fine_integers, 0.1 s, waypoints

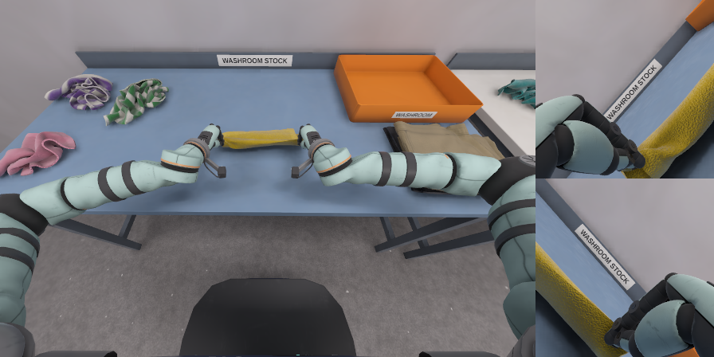R 578 -103 857, 51 9 -86, 84 15 52, 0, tips 10 38 103, 17 33 102, 2 47 107. L 577 147 858, 51 -9 -86, -84 15 -51, 0, tips 10 -39 104, 17 -32 101, 3 -46 107. Base. Head 0 46. Camera 183 0 1274, 53 0 -85, 0 -100 0
57807,-10253,85685,17576,20904,5823,0,1020,3828,10280,1700,3336,10200,194,4695,10664,57748,14676,85750,-17560,20987,-5814,0,975,-3872,10421,1673,-3184,10115,346,-4565,10745,0,0,0,13,7985

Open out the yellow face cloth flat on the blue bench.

56736,-10333,84746,17459,20740,6113,0,1823,7076,8105,1400,1568,8969,450,3085,9751,56786,14679,84813,-17543,20965,-5830,0,1825,-7600,7890,1364,-1442,8878,424,-2725,9697,-1,0,0,-72,7962
